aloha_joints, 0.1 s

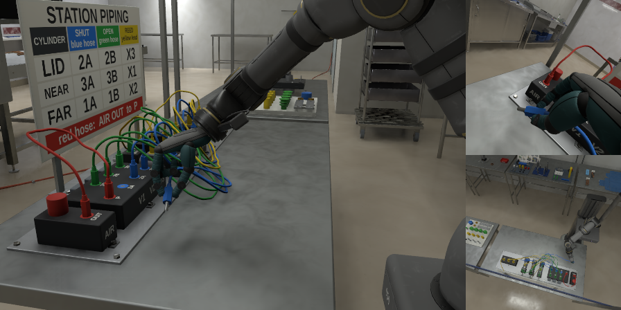R joints 5 30 -32 101 77 59 -86, 523 -114 89, 6 35 -94, 96 23 14, 2, tips 10 29 104, 13 51 105, 6 38 52. Torso joints 530. Base. Camera 297 477 357, 19 -93 -31, -98 -20 0
[0.092, 0.516, -0.553, 1.761, 1.343, 1.037, -1.508, 0.03, 0.010, 0.029, 0.104, 0.013, 0.051, 0.105, 0.006, 0.038, 0.052, 0.530, 0.000, 0.000, 0.000]

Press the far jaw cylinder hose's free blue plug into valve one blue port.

[0.051, 0.472, -0.570, 1.748, 1.282, 0.954, -1.604, 0.00, 0.011, 0.038, 0.101, 0.014, 0.043, 0.102, 0.006, 0.038, 0.052, 0.530, 0.000, 0.000, 0.000]
